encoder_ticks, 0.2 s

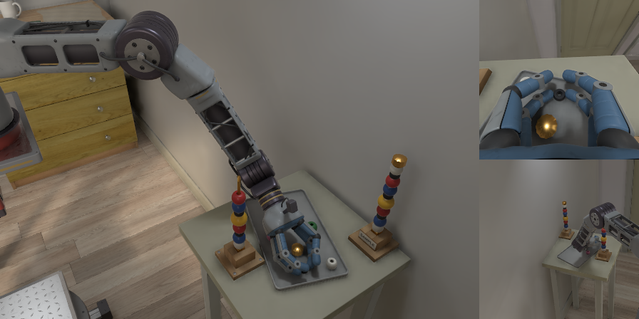R joints 35 80 71 76 -49 57, 710 -583 31, -3 -87 -49, -100 3 1, 13, tips 18 -16 145, 18 13 145, -18 17 146, -18 -17 146. Torso joints 552. Camera 297 -957 761, 42 66 -62, 84 -54 0
2443,2962,2855,2918,1489,2699,13,18,-16,145,18,13,145,-18,17,146,-18,-17,146,552

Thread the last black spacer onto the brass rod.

2443,2920,2901,2900,1494,2708,13,18,-17,145,18,13,145,-18,14,145,-18,-13,145,552
